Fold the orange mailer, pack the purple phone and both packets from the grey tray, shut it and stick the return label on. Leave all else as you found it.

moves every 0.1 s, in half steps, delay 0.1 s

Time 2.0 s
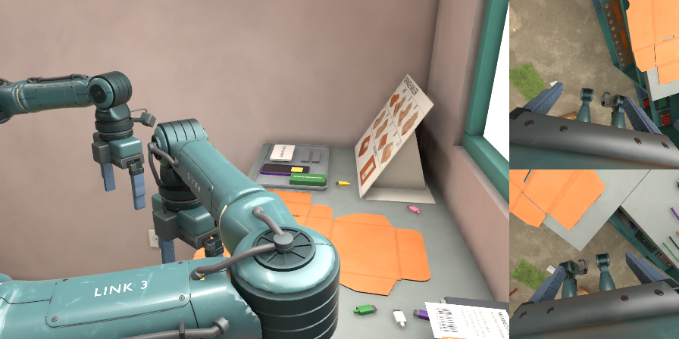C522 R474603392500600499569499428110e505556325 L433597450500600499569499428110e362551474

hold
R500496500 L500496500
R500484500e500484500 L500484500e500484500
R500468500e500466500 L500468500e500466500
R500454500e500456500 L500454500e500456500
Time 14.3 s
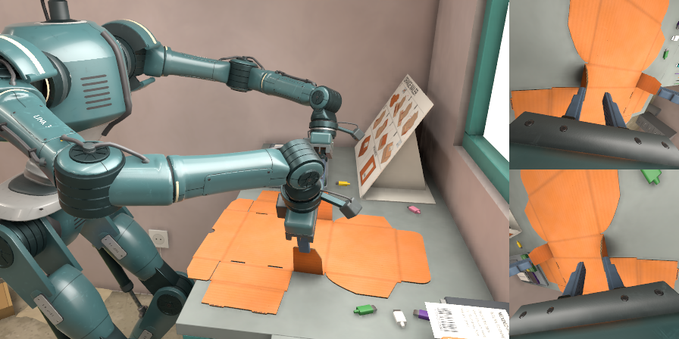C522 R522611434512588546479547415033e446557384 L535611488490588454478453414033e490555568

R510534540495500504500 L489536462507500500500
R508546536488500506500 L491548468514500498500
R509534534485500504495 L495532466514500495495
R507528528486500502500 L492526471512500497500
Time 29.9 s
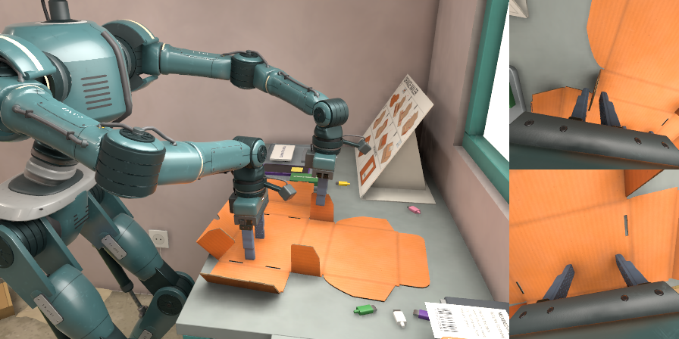C522 R498629456506600498475500403076e455556396 L537618487495600501476500403018e494548544

L503502500500500500494
L500502500500500500495
L500502500500500500497
L503502500500500500497
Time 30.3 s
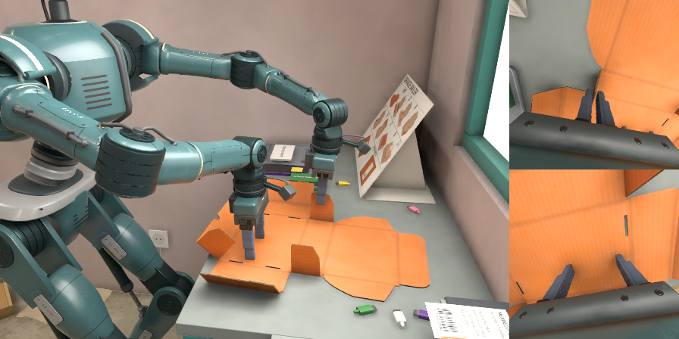C522 R498629456506600498475500403076e455556396 L537618487495600501476500403008e494548544

hold
L503502502500498500497
hold
hold
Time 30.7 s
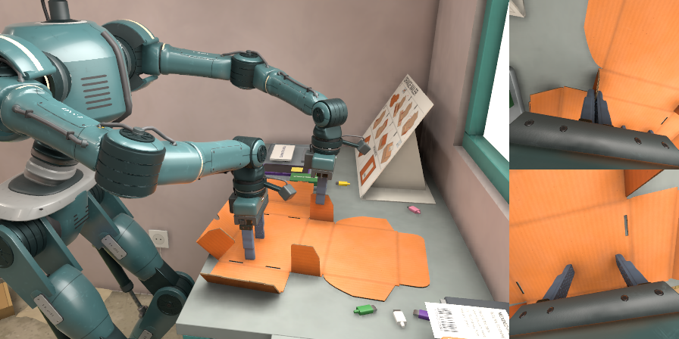C522 R498629456506600498476500403076e455556396 L536618487495600500475499403002e494548544

hold
L502500504502496497500
L498496506502496494504
L492492507500496493500
L487488508499496492500
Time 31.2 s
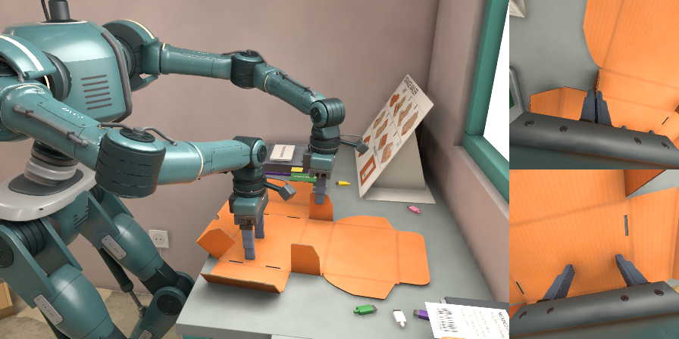C522 R498629456506600498476500403076e455556396 L536618487497600500475500403002e494548546

L477484508498498489500
L470484507497500488500
L461486506497500488500
L455490504496502489500
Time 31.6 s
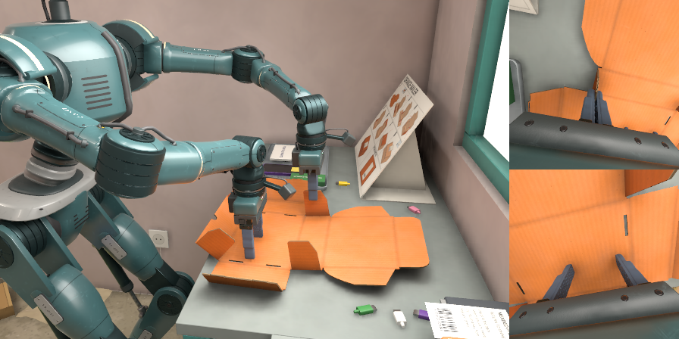C522 R497629457505600500479501402076e455556396 L532616489509600499477501403002e494546556

L450498503494504488500e494490538
L447504501494504488500e494488535
L444512498494506488504e493502530
L444520498494508488500e492510527
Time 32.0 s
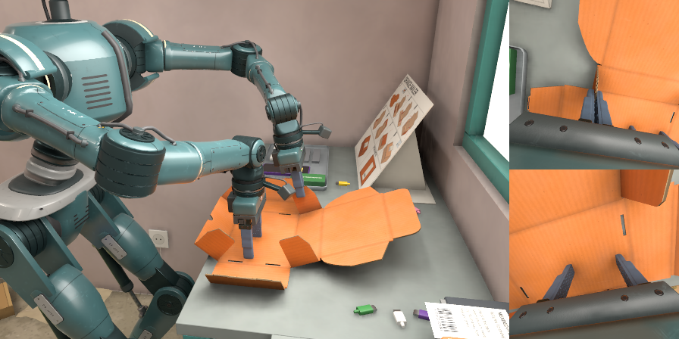C522 R497629457504600500479501402076e455556396 L525616492524597497479502402003e493543564

R503530492500506497500 L447532498494508488504
L451544498494508491500
L464554495496508499500
L480556493
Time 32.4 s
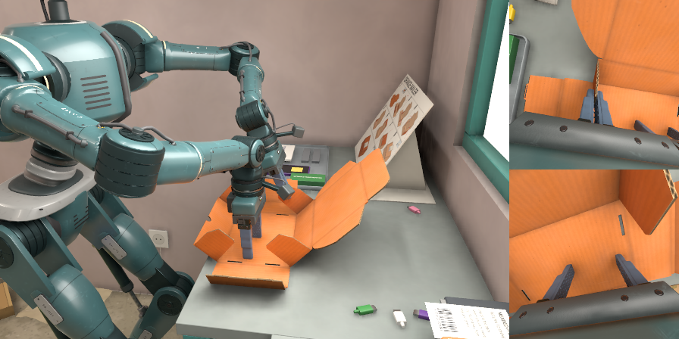C522 R496629457505600499478500403076e455556396 L516618494539592493479501402004e491545569

L494552491498506509504
L500544490
L503532492
hold
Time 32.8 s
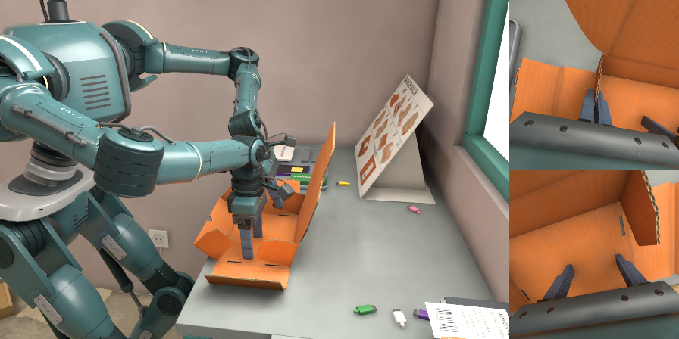C522 R497629457505600498476500403076e455556396 L513624494538592492479501402004e491549569

hold
L505530494501506506504
L505538494
L505544494
